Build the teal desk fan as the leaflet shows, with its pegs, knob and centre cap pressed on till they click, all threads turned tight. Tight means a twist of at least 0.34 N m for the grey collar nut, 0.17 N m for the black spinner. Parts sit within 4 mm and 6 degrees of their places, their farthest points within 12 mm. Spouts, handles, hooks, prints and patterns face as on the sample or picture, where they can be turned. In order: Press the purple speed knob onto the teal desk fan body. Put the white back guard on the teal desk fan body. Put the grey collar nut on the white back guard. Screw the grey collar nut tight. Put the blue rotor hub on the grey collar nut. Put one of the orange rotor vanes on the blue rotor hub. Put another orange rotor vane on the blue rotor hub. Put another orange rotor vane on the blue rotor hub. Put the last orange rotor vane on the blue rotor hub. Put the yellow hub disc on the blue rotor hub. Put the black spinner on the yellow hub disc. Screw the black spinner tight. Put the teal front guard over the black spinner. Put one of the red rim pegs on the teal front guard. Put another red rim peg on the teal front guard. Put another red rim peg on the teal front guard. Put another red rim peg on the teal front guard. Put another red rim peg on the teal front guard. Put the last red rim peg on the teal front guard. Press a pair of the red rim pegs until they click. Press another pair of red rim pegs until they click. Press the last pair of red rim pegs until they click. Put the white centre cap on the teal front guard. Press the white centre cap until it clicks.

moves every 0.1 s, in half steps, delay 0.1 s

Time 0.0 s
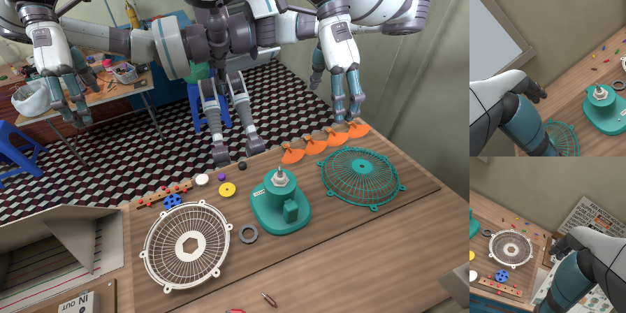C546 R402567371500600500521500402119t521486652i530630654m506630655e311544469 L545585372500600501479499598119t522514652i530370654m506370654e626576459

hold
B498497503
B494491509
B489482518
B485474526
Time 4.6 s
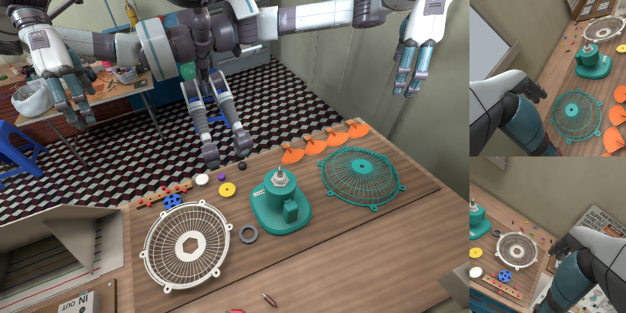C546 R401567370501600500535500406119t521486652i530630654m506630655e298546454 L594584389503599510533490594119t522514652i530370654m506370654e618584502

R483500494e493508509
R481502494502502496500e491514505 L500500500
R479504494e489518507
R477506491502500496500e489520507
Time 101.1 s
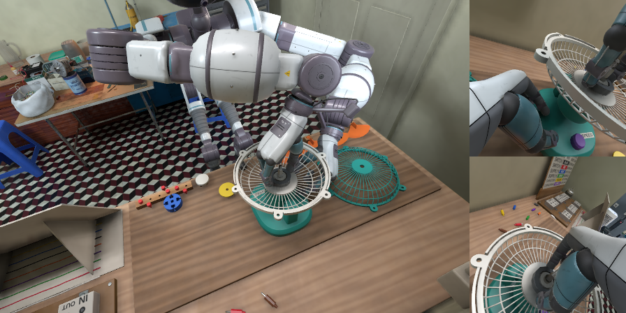C546 R512619343502600500412502452030t521522653i522590655m509556579e427550384 L528648355422560482467485593019t521469653i522414655m509446593e610626493

Li494486500
R502504496
hold
hold
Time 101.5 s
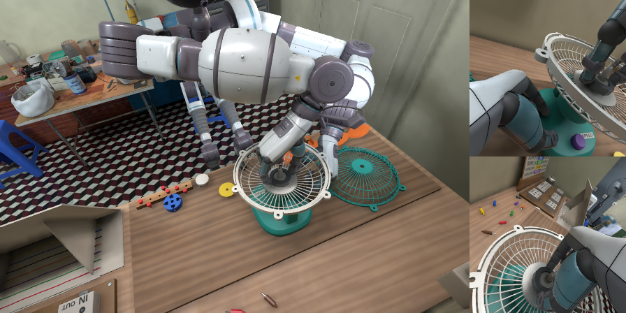C546 R512619343501600501406501467030t520522653i522590655m509556579e432549386 L528648355422560482467485593019t521469653i522414654m509446593e610626493

R502502496500502500500t501507499i501494499
R502500496t500501500i500499500
R502498496t500499500i500501500 Li494487501
R502496496500498500500
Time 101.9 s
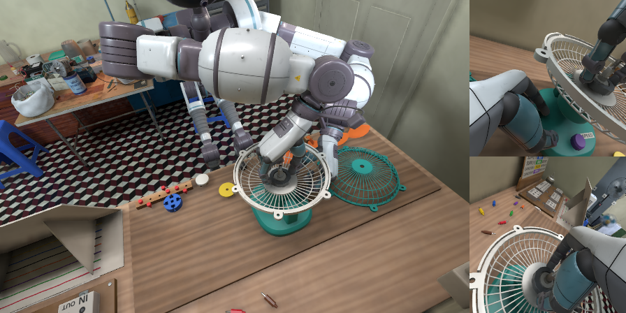C546 R512619343501600501405501468031t520522653i522591655m509556579e432549386 L528648355422560482467485593019t521469653i523414654m509446593e610626493

R502496496500488500500t500499500i500501500
R502498496502476500500 Li494487502
R504500496502456500500t500496500i499504500e470480501
R504500498500436500500t501494500i500508500m500499506
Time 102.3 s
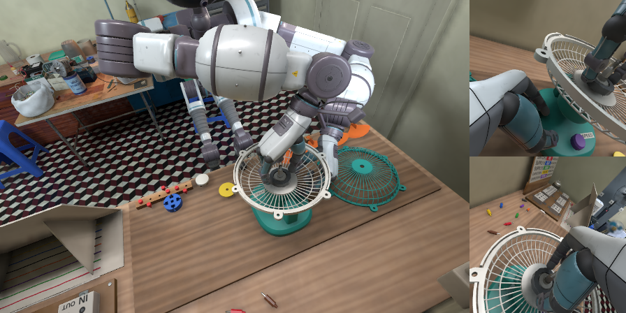C546 R512617343501600501410501457033t520520653i522592655m509556579e430548386 L528648355422560482467485593018t521469653i522415655m509446593e610626493

R504500500500412500500t501496500m500498509e424470498
R500504500500396500500t501498500m500498509
R498504500500388498500m500500508e382492489
R498506498502386498500
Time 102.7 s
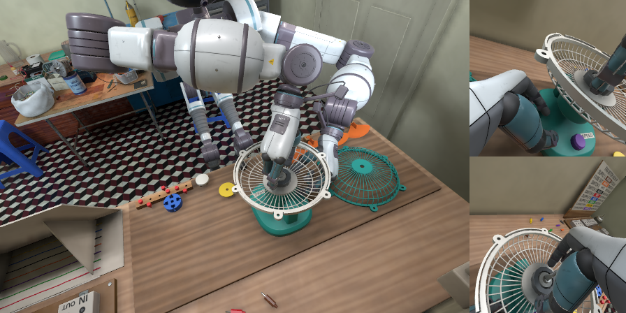C546 R512617344500600501451501413040t521516653i522599655m509553588e418543385 L528648355422560482467485593018t521469653i522415655m509446593e610626493

R498504496502386498500m500501504e373522488
R499504494502388498500e376532490
R497504494500394496500 Li495486500
R499504494502400496500e402552491
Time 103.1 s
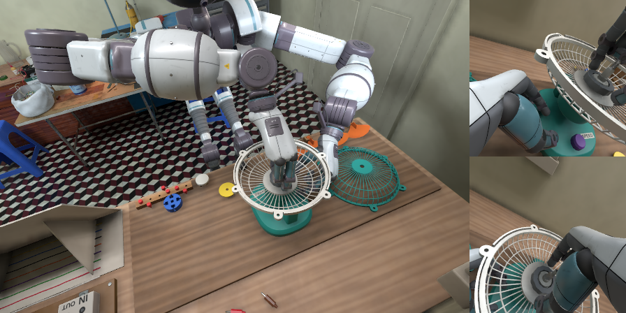C546 R512617344499600501526501404041t521516653i522599655m509554593e394546383 L528648355422560482466485593018t521469653i522415655m509446593e610626493

R499506494502408496500
R501504492502414496500
R501504492502420496500e463554490
R501502492502422496500e479564486
